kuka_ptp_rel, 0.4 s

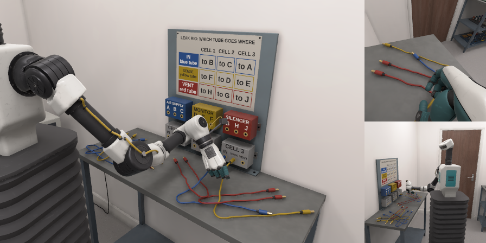R joints 14 35 75 -5 -99 148, 382 -615 70, 36 -35 -86, -85 -52 -14, 11, tips 18 29 106, 17 65 108, 6 44 75, -10 40 66, -21 39 59. Torso joints 442. Base. Camera -532 -795 636, 87 35 -36, 38 -93 1

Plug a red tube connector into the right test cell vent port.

PTP_REL {A1 -2.03, A2 -0.83, A3 -3.76, A4 -3.58, A5 -5.81, A6 9.39}
